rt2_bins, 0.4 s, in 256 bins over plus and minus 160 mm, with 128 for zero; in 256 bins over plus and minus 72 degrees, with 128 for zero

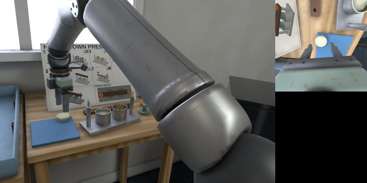R 691 115 70, 0 0 -100, -98 -19 0, 62. Base. Camera -62 213 421, 82 -46 -36, -46 -88 8

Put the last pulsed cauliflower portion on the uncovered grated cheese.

0 128 128 109 128 128 128 110 128 128 128
